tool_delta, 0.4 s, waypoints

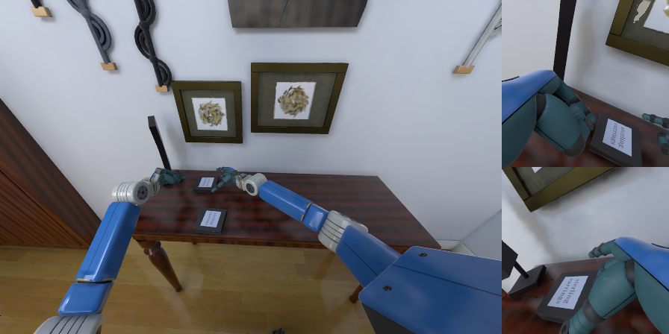R -162 499 598, -91 41 1, 1 0 100, 92, tips 14 -27 117, 22 117 119, 6 44 75. L -286 449 546, 64 57 51, 62 1 -78, 0, tips 21 -44 81, 17 -48 124, 6 -43 74. Base. Head -16 35. Camera 550, 0 58 81, 100 0 0

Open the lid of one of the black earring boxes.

R490512504500500501500t500500500i500500500m500500500 L464469541500500500500t500500500i500500500m500500501 B500500500
